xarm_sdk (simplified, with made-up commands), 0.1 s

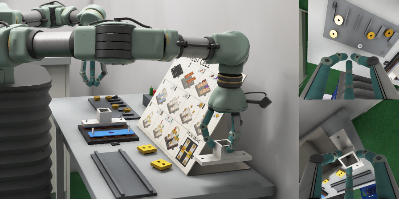R 582 -495 105, 0 0 -100, -86 -51 0, 41, tips 0 -29 146, 24 14 146, -25 15 146. L 409 220 99, 0 0 -100, 77 -64 0, 10, tips 0 13 146, 11 -7 147, -11 -7 147. Base. Camera 10 -1537 535, 32 91 -27, 95 -32 4
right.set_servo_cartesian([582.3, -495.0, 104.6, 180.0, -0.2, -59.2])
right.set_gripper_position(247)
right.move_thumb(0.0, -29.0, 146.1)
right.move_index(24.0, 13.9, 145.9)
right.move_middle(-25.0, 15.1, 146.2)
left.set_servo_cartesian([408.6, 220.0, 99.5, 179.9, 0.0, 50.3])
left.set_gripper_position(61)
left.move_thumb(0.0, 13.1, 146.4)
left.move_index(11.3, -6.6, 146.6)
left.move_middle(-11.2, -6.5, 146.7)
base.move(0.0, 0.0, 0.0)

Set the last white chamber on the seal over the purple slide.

right.set_servo_cartesian([581.2, -495.4, 153.0, 179.8, -0.1, -59.1])
right.set_gripper_position(160)
right.move_thumb(0.0, -17.3, 141.8)
right.move_index(10.4, 6.1, 140.5)
right.move_middle(-9.8, 4.4, 139.9)
left.set_servo_cartesian([408.6, 220.1, 99.4, 179.8, 0.0, 50.4])
left.move_thumb(0.0, 13.8, 146.9)
left.move_index(11.5, -6.7, 146.4)
left.move_middle(-11.6, -6.6, 146.6)
